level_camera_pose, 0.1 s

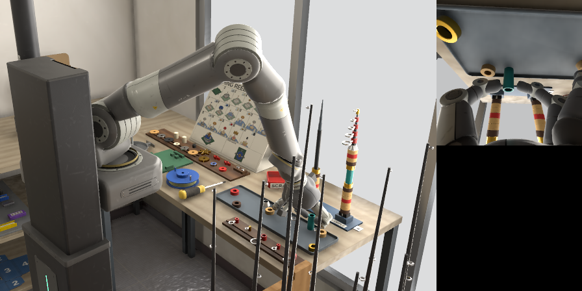R 300 818 1347, 37 88 31, -64 0 77, 29, tips 0 -27 158, 30 125 157, 0 25 160, -30 125 156. Base. Camera 856, 1 39 92, 100 -1 0
R575705587537588531436500577029t500500500i500500500m500500500r500500500 B500500500

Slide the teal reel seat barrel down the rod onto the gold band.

R575705587537588531436500577021t500504500m500495500
